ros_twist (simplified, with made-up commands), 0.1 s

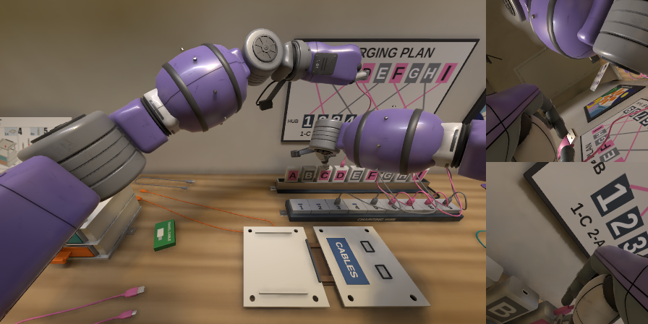R 698 -285 117, 13 -42 -90, 95 -20 24, 6, tips 15 32 125, 15 62 126, 6 44 74, -10 40 69. L 639 -228 401, 79 -61 -5, 61 79 0, 4, tips 18 -33 106, 19 -60 107, 6 -45 63, -10 -43 57. Base. Head 0 33. Camera 200 0 441, 84 0 -54, 0 -100 0

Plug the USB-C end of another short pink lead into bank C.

right_twist: {linear: {x: -0.002, y: 0.014, z: 0.026}, angular: {x: -0.13, y: 0.09, z: 0.04}}
right_gripper: {position: 0.013}
right_thumb: {thumb_x: 0.000, thumb_y: -0.015, thumb_z: 0.000}
right_index: {index_x: 0.000, index_y: 0.016, index_z: 0.002}
right_middle: {middle_x: 0.000, middle_y: 0.000, middle_z: 0.000}
right_ring: {ring_x: 0.000, ring_y: 0.000, ring_z: 0.000}
left_twist: {linear: {x: 0.000, y: 0.000, z: 0.000}, angular: {x: 0.00, y: 0.00, z: 0.00}}
left_gripper: {position: 0.000}
left_thumb: {thumb_x: 0.000, thumb_y: 0.000, thumb_z: 0.000}
left_index: {index_x: 0.000, index_y: 0.000, index_z: 0.000}
left_middle: {middle_x: 0.000, middle_y: 0.000, middle_z: 0.000}
left_ring: {ring_x: 0.000, ring_y: 0.000, ring_z: 0.000}
cmd_vel: {linear: {x: 0.000, y: 0.000}, angular: {z: 0.00}}
head: {pan: 0.00, tilt: 0.00}
